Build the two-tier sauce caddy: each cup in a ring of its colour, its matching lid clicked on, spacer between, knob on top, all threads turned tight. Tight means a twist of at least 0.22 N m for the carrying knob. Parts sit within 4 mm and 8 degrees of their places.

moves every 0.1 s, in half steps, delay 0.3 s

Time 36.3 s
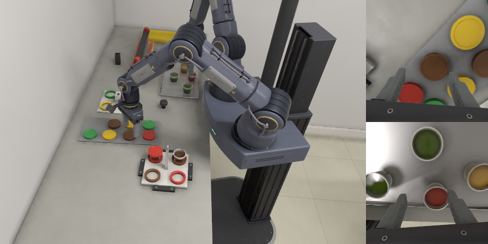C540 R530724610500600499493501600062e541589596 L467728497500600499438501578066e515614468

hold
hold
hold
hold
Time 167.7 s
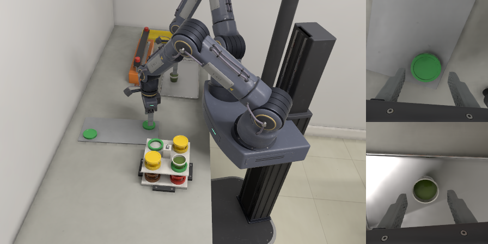C540 R509724609500600500493500600062e541593602 L484729517500600500476500597066e517613476

L502498498
R503498494 L503498496
hold
L503498496
hold
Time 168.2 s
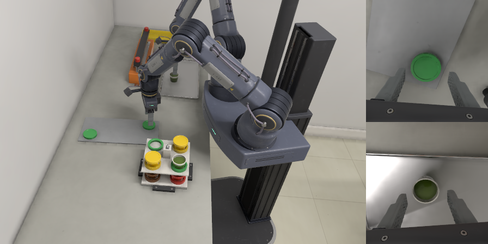C540 R510724609500600500493500600062e541593602 L484729517500600500476500597066e517613476

hold
L502516498
L502534498500498500500
L502542498e483530507
L502536498
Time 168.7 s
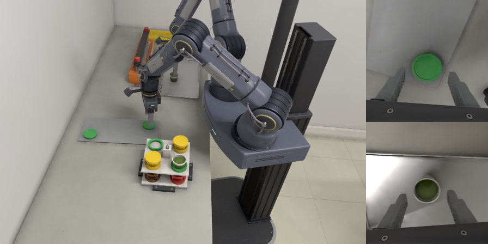C540 R510724609500600500493500600062e541593602 L484729517500600500476500597066e518613475

L502520498
L502506498
hold
hold
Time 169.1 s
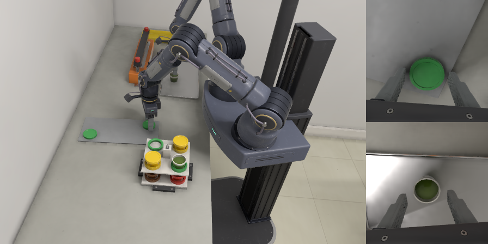C540 R510724609500600500493500600062e541593602 L484737517500600500475500597066e515618477

L502498498500500500480
hold
hold
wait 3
L502496498
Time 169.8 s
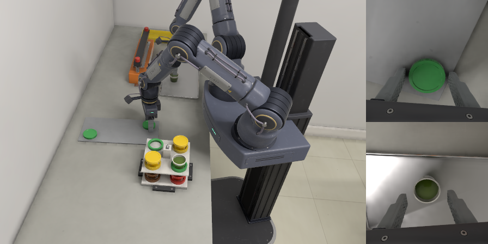C540 R510724609500600500493500600062e541593602 L484738517500600500475500597064e514618477

L502476498
L502450498
L502420498
L503400496
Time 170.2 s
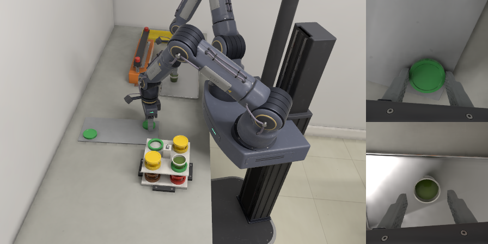C540 R510724609500600500493500600062e541593602 L484737517500600500475500597054e515618477

L506392487
L515392474
L525410450500502500500
L534434425500504500500
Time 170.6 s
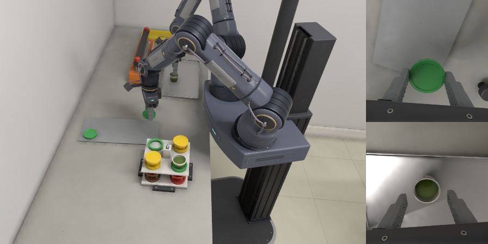C540 R510724609500600500493500600062e541593602 L484719516500600500475500597054e520609473

L541462406
L544482400500504498500e540468426
L547494397e539474428
L547498395498504500500e545476431
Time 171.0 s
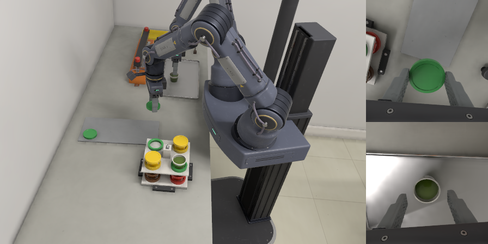C540 R510724609500600500493500600062e541593602 L490702504499600500477499597054e530595461

L549500395
L549500395500504500500
L547498393500504500500
L547498393500504500500
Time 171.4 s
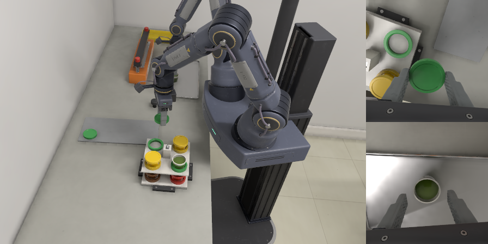C540 R510724609500600500493500600062e541593602 L499701482500600500480500598054e539588445

L546500399
L544500402498502500500
L536498421498504500500
L526498444
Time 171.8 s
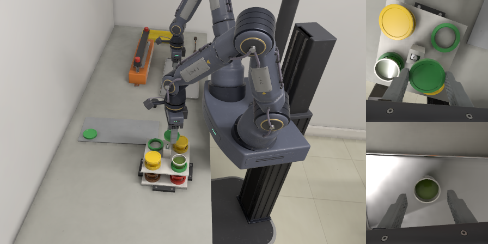C540 R510724609500600500493500600062e541593602 L509701460500600501482499598054e552584432

L515500472
L506500491
hold
hold
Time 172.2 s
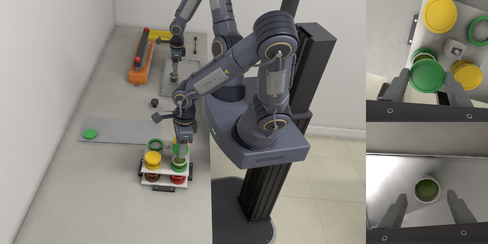C540 R510724608500600500493500600062e541593602 L516701445500600500484500599054e562583426

R502502500 L500518498
R502508500 L500536498
R500516498 L500544500
R500522498 L500544500
R502522498500498500500 L500540498
